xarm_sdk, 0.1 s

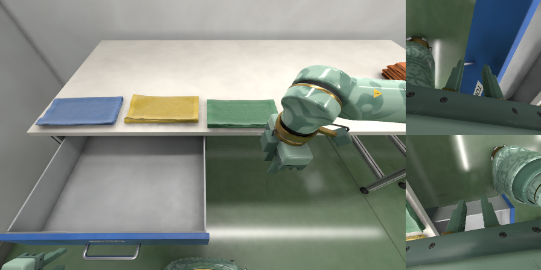R 363 -168 945, 0 0 -100, -100 -2 0, 26. L 174 384 756, 49 -1 -87, 87 0 49, 32. Base. Head 0 52. Camera 159 0 1321, 62 0 -79, 0 -100 0
right.set_servo_cartesian([362.8, -168.5, 945.3, 179.9, 0.3, -88.8])
right.set_gripper_position(202)
left.set_servo_cartesian([173.8, 384.1, 756.0, 150.8, 0.6, 90.0])
left.set_gripper_position(245)
base.move(0.0, 0.0, 0.0)
head.move(0.0, 52.0)

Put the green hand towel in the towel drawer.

right.set_servo_cartesian([362.9, -168.7, 945.4, 179.9, 0.3, -88.8])
left.set_servo_cartesian([182.2, 403.2, 773.2, 156.8, 0.6, 90.0])
base.move(-0.1, 0.0, 0.0)
head.move(-0.2, 52.0)
